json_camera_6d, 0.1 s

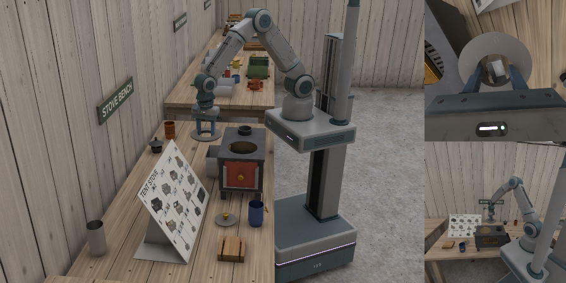R -27 -37 1760, 2 90 43, -94 -14 32, 51. Base. Camera 1625, -2 -90 -43
{"arm": {"position": [-0.027, -0.037, 1.760], "rotation": [-0.350, 0.405, -0.845, -0.937, -0.136, 0.322], "gripper": 0.051}, "base": [0.000, 0.000, 0.000]}

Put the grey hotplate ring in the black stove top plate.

{"arm": {"position": [0.026, -0.047, 1.722], "rotation": [-0.359, 0.407, -0.840, -0.933, -0.140, 0.331], "gripper": 0.069}, "base": [0.000, 0.000, 0.000]}
